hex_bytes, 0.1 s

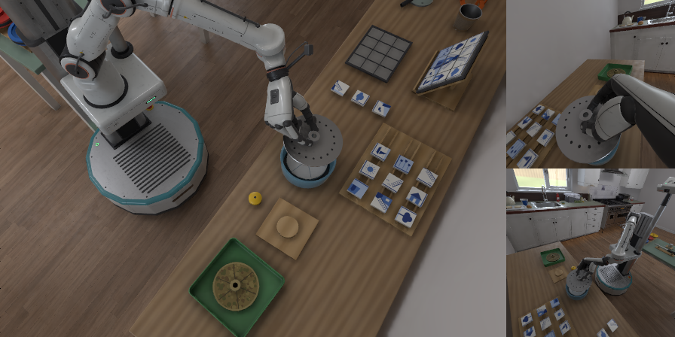R 147 907 513, 64 72 -28, -41 1 -91, 15, tips 21 41 177, 22 91 178, 10 64 89, -14 60 80, -31 59 72. Camera 1092, -3 91 41, 100 3 0

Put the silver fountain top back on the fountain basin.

7CF81A83E7FD80F803FF2800800800800800800800800800800800800800800800
